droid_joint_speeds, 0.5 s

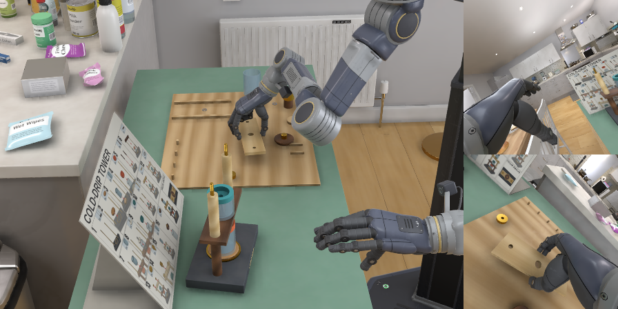R joints 32 46 101 102 -7 -88 -86, 123 -580 60, 1 0 -100, 60 -80 1, 53, tips 15 10 124, 23 78 125, 7 78 125, -10 40 59, -21 40 53. L joints 4 63 -36 38 107 -47 -67, 712 -67 288, 26 -68 -69, -43 56 -71, 96, tips 15 12 123, 21 -106 124, 4 -106 125, -13 -107 122, -28 -104 102. Torso joints 621. Base. Camera 1501 203 1013, -72 -44 -54, -50 86 -3

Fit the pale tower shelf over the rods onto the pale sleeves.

[0.00, 0.01, -0.02, 0.02, -0.02, -0.02, 0.02, 0.59, 0.000, 0.000, 0.000, 0.000, 0.000, 0.000, 0.000, 0.000, 0.000, 0.000, 0.002, -0.002, -0.002, 0.003, -0.004, 0.00, 0.00, 0.00, 0.00, 0.00, 0.00, 0.00, 0.00, 0.000, 0.000, 0.000, 0.000, 0.000, 0.000, 0.000, 0.000, 0.000, 0.000, 0.000, 0.000, 0.000, 0.000, 0.000, 0.001, 0.000, 0.000, 0.000]
